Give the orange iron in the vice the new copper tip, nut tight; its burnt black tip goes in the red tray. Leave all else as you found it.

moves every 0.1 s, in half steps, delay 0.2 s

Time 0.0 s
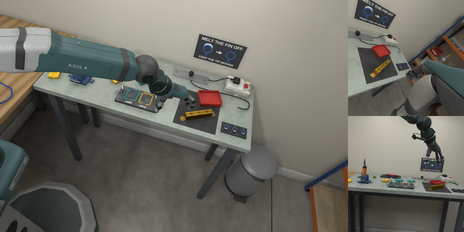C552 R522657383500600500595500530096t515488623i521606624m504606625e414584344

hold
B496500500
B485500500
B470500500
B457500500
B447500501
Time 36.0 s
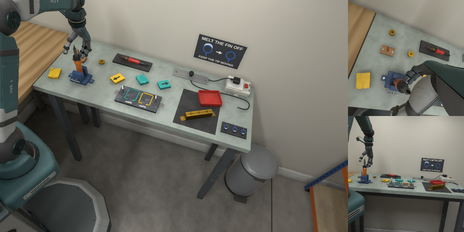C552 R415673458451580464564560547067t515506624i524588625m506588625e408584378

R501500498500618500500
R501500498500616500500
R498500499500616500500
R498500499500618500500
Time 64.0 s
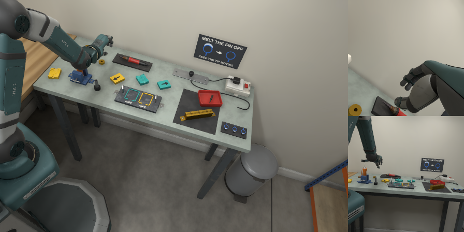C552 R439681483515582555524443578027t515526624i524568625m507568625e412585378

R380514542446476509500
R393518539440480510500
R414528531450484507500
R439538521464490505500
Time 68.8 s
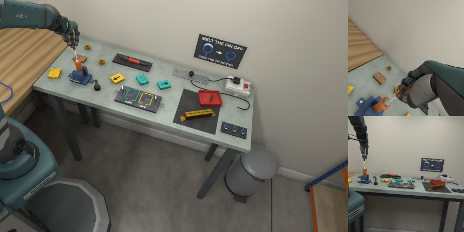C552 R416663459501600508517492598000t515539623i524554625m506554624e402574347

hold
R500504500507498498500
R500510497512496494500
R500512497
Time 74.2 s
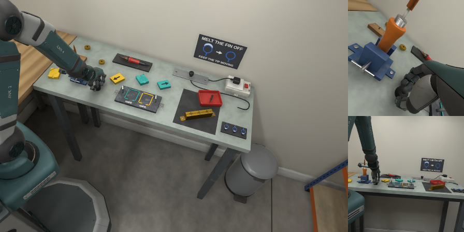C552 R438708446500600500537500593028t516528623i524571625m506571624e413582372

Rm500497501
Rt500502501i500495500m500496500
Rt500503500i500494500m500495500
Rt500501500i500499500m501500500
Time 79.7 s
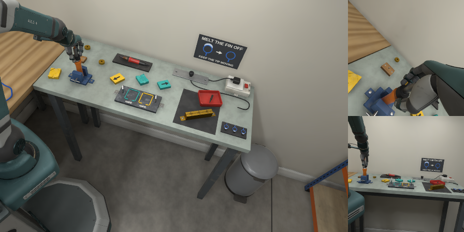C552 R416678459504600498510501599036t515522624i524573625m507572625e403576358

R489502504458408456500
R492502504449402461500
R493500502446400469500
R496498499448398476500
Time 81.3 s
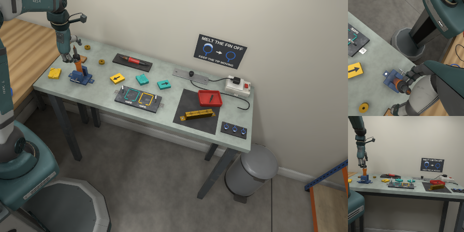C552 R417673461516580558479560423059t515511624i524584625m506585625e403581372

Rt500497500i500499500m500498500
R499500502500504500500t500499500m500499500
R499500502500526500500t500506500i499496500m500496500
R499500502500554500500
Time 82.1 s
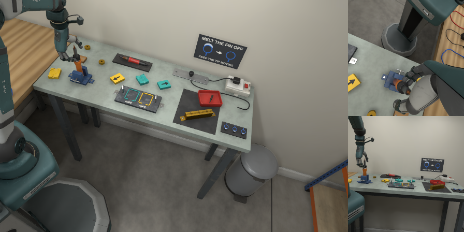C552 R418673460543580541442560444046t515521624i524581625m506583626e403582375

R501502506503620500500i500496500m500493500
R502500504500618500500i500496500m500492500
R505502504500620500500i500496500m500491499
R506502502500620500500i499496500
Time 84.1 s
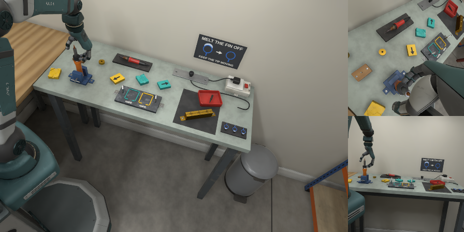C552 R416673460443580520575560474048t515516624i524577625m507581626e407581372

R490500503500618500500m500483496
R491500506500614500500t500493500i499505500m500490497
R494500508500598500500t500490500i498510500m500495498
R497500508501576498500i498511500m500497498
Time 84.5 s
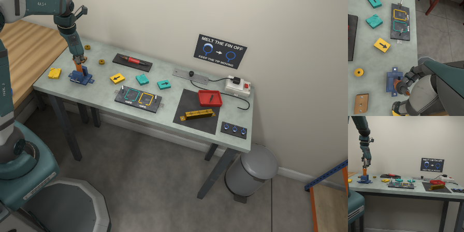C552 R416673460477580555531560426049t515515624i524579625m507580625e404580370

R498502506503544500500i499508500m500498499
R499502504i501502500m500498499
Ri501499500m500499500
R502502504500500500500m499500500
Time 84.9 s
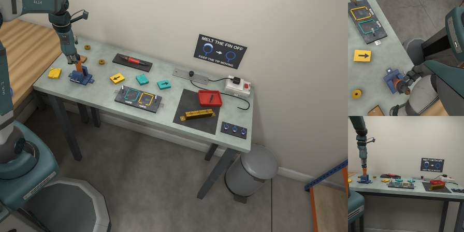C552 R416673461498580560503560420064t515506624i523590625m507582624e403580371

R500502503m500501501
Rm500501501
R502502501500496500500m500502501
R502500501500474500500
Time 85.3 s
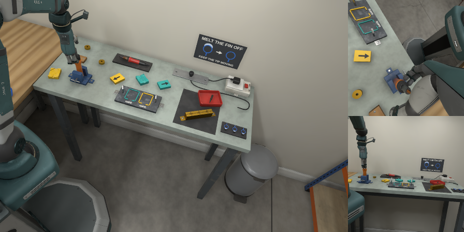C552 R416673461498580560503560420065t515506624i523588625m506584625e404581371

R502500501500446500500m500502500
R501500498500416500500m500502500
R503500500500396500500m500502500
R502500501500386500500
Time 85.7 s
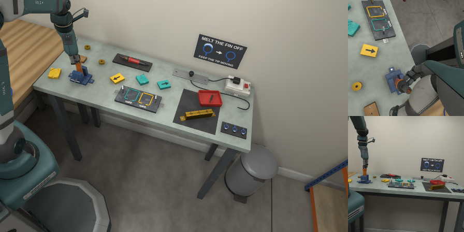C552 R416673461477580555531560426066t515506624i523588625m506586625e404581371

R500500503500382500500
R500500503502382501500
R502500501502382501500
R500500500500382500500
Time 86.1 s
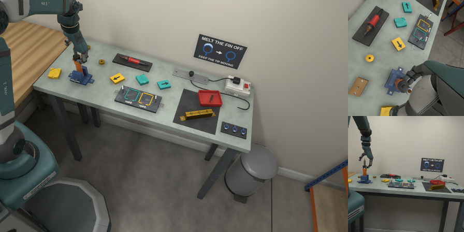C552 R415673460443580520575560473067t515506624i523588625m506587625e406582373

R499498502500382500500
R499500502500384500500
R499500502502384501500
R500500500500382500500
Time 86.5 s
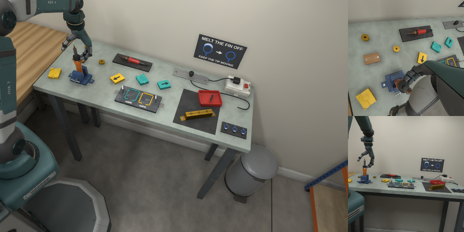C552 R415673459447580470570560539067t515506624i523588625m506587625e408584377

R498500499500382500500
R497500500500382500500
R497500500500382500500
R498500499500382500500
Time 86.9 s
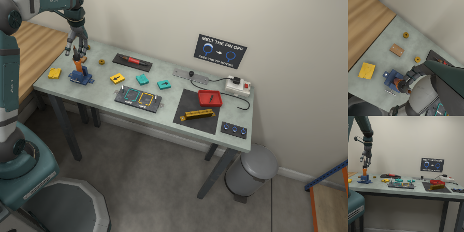C552 R416673458487580441517560578067t515506624i523588625m506588625e407587382

R498500499500382500500
R498498499500382500500
R501500498500384500500
R500500497500384500500
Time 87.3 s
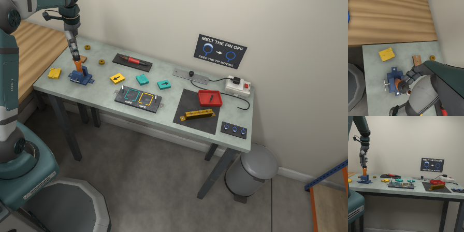C552 R417673458536580452452560564067t515506624i523588625m506588625e405587383

R500500497500382500500
R500500497500382500500
R501500498500382500500
R501500498500384500500
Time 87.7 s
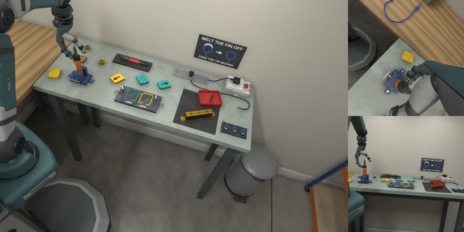C552 R418673459560580496420560506067t515506624i523588625m506588625e403585380

R501498498500382500500
R501500498500382500500
R503500500500386500500t500506500i500494500m500495500
R503500500500404500500
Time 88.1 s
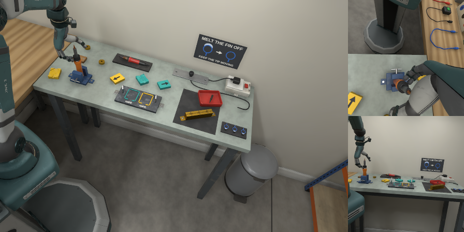C552 R418673461543580542443560445067t515506624i523588625m506588625e403582374

R500498500500428500500i500494500m500495500
R500500500500460500500t500504500i501500500m500501500
Rt500504500i500501500m500501500
Rt499500500i500499500m500499500
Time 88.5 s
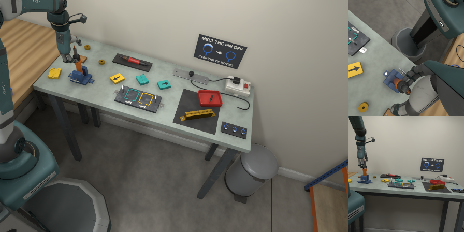C552 R417673461516580558479560423057t515512624i524584625m506584625e403581372

Rt500505499i500495500m500495499
Ri500495500
Rt500505500i500495500m500495499
R500498503500520500500
R500498503500548500500
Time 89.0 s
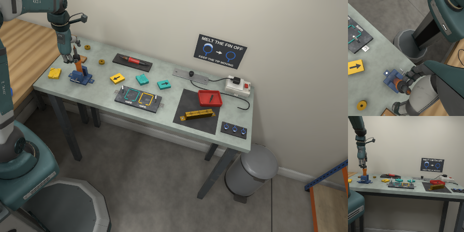C552 R417673461515580558479560423051t515517624i524582625m506583625e403581372

R499500504500578500500
R499500504500602500500
R499500504500616500500
R499500504501620498500
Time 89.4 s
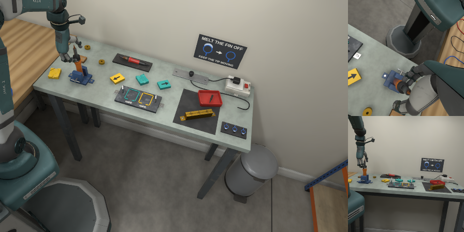C552 R418673460537580547451560437048t515519624i525581625m506583625e403582375

R501500506503620500500
R502502504503618500500i499498500
R503502502500618500500t500503500i499496500m500494500
R505502504500620500500
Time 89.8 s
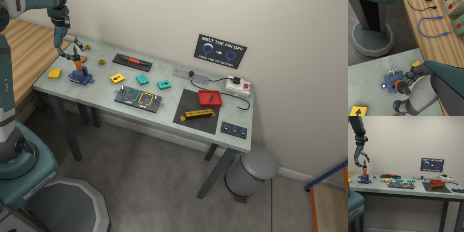C552 R418673459560580504420560495047t515519624i525580625m506582625e403585379

R505502504500620500500t500496500i499498500m500495500
R507502500500620500500t500495500
R506500499500620500500m501495500
R507502498500620500500i499498500m501494500
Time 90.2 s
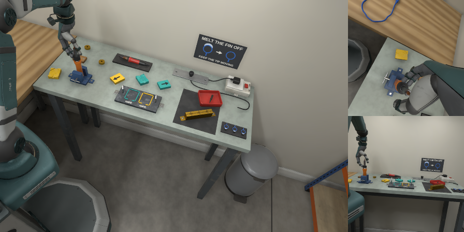C552 R417673458543580458443560556046t515519624i524579625m506581625e405587383

R505502496500620500500m501493500
R505502494500620500500i499497500m500492500
R503502492500620500500
R503502492499620502500i500497500m499491499
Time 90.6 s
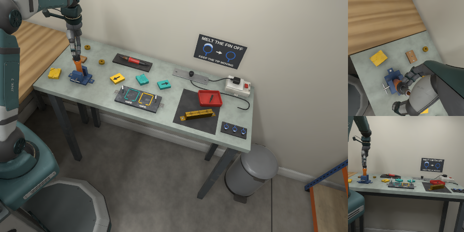C552 R416673458496580440505560580049t515516624i524579625m507582626e407587382

R502502491497618500500m499490499
R499502492497620500500
R497502490497620500500m499489498
R496502492497620500500
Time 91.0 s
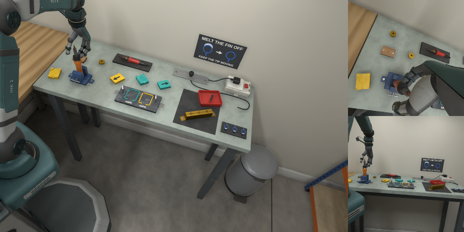C552 R416673459453580464563560550049t515516624i524578626m507581626e408584378

R493502492497618500500m499488498
R490502493499618502500m499487497
R489502494500620500500
R488502499500620500500m499486497
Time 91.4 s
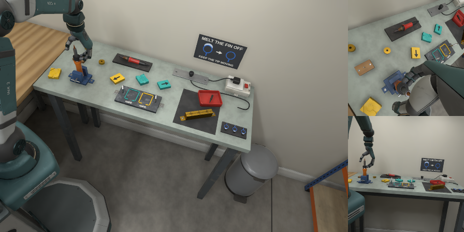C552 R416673460441580511578560485049t515516624i524578626m507581626e407581372

R490500503497618500500m499486497
R492502504497618500500t500495500i499501499m499490497
R492502507500602500500t500490500i499508500m499497498
R495500506503580500500i499509500m500500499
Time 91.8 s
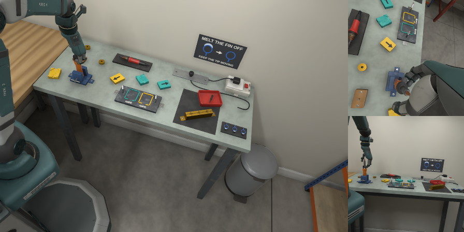C552 R416673460469580551541560431048t515516624i524579626m506580626e404580370

R498500506503548500500i499509500m500501499
R500502503500522500500i500503500m501501500
R500502503i501500500m501502500
Rm501502500
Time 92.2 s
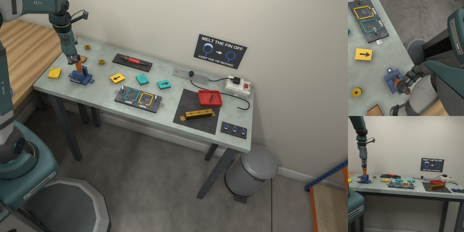C552 R416673461497580560504560420064t515507624i523589625m505582624e404581371

R502500501500498500500m501503500
R502500501500478500500m501503501
R500500500500452500500
R501500498502422501500m500502501
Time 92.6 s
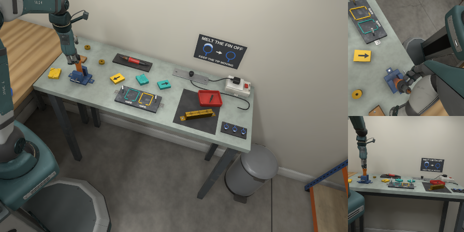C552 R416674461496580560505560420066t515506624i524588625m506585624e404581371

R503500500502400501500
R502500501500386500500
R502500501500382500500
R502500501500382500500
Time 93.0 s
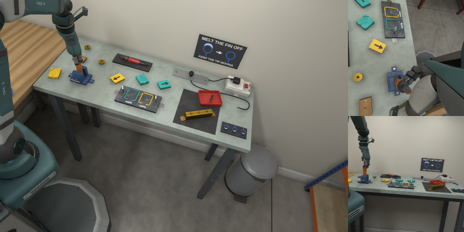C552 R415674461463580548549560437067t515506624i524588625m507587626e405581371

R502498501500382500500
R500500503500382500500
R499500502502384501500
R499500502500384500500
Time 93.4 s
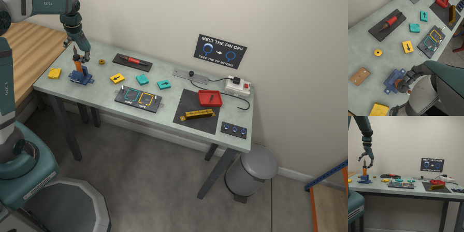C552 R415674460440580503580560495067t515506624i524588625m507587626e407583375

R499500502500382500500
R499500502500382500500
R497500500502382501500
R498500499500382500500
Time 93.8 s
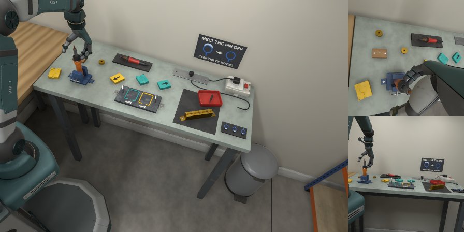C552 R415674458457580457556560556067t515506624i524588625m507587626e408585380

R498500499500382500500
R500500500500382500500
R498500499500384500500
R498498499500384500500
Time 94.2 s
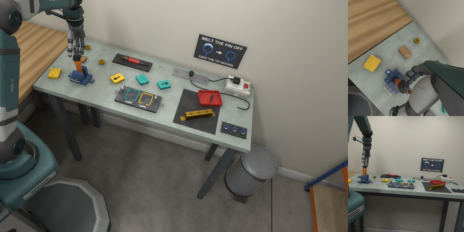C552 R416674457504580440494560580067t515506624i524588625m507587626e407587383

R498498499500384500500
R498500499500382500500
R500500497500382500500
R500500497500382500500
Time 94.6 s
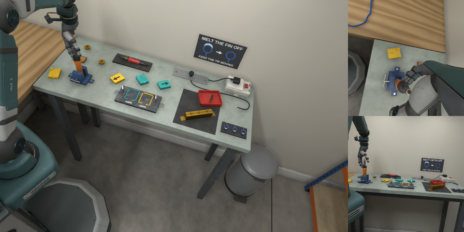C552 R418674458548580463437560549067t515506624i524588625m507587626e404586382

R501500498500382500500
R501500498500384500500
R501500498500384500500
R502500497500384500500
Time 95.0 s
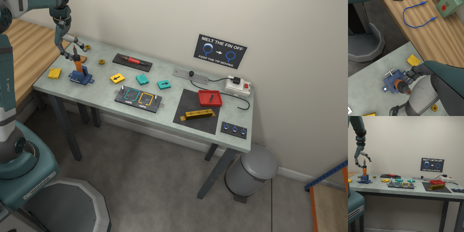C552 R418674460559580512422560484067t515506624i524588625m507587626e403584378

R503498500500384500500t500505500i500496500m500496500
R503500500500400500500t500506500i500490500m500495500
R500500500500422500500i500495500m500495500
R500500500500454500500t500505500i500501500m500501500
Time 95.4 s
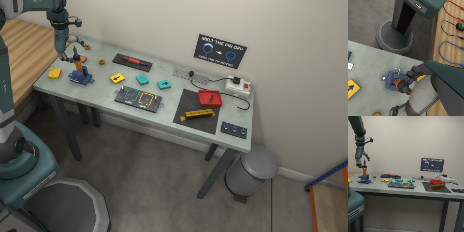C552 R418674461531580552459561432063t515508624i524586625m507586626e403581373

R500498503500480500500t500504500
R502500501t500501500i500498500m500498499
Rt500505500i499494500m500495499
R500500500
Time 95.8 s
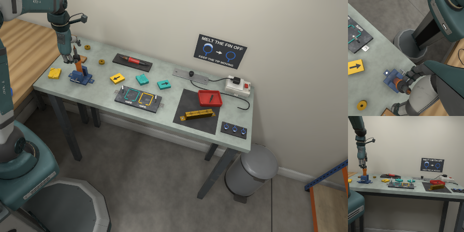C552 R417674461515580559480560423057t515514624i524585625m506586626e403581372

Rt500505500m500495500
R500498503500518500500i500496500m500495500
R500500503500544500500i500496500
R499500504500576500500
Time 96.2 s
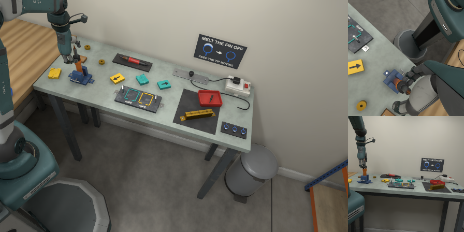C552 R417674461516580558479560423050t515518624i524582625m506583625e403581372

R498500506500602500500
R498500506501614498500
R499500504503618500500
R502500504503620500500
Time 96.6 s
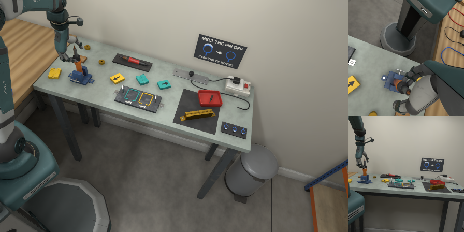C552 R418674460545580539440560447048t515519624i525581626m506583626e403583376

R502500504500620500500
R504502505500620500500
R505502504500620500500
R506502502501620498500
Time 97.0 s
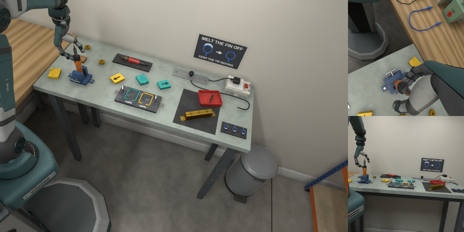C552 R418674459560580492421560509048t515519624i524580626m507583626e403586381

R506502502501620498500
R506502499500620500500
R506502499500620500500
R505502496500620500500
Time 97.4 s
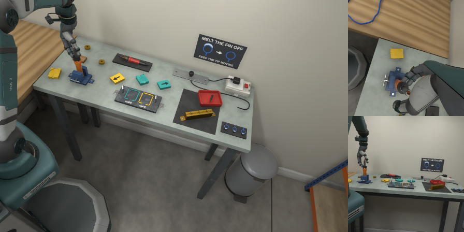C552 R417674458534580450455560566048t515519624i524580626m507583625e406587383

R505500496500620500500
R504500495500620500500
R502502494500618500500
R502502494500618500500
